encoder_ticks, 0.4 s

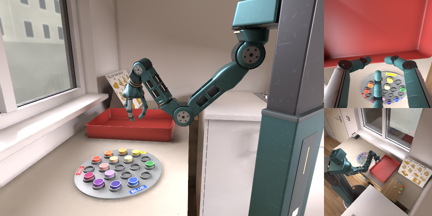R joints -47 38 108 -24 -111 -160, 430 314 937, -1 0 -100, -98 -19 1, 37, tips 0 -27 153, 24 14 153, -23 13 153. Torso joints 584. Base. Camera -394 735 1239, 79 -55 -27, -58 -82 -1
1515,2478,3281,1780,790,231,37,0,-27,153,24,14,153,-23,13,153,584,0,0,2048

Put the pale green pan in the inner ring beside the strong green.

1654,2496,3237,1785,820,239,37,0,-27,153,23,13,153,-23,14,153,584,0,0,2048
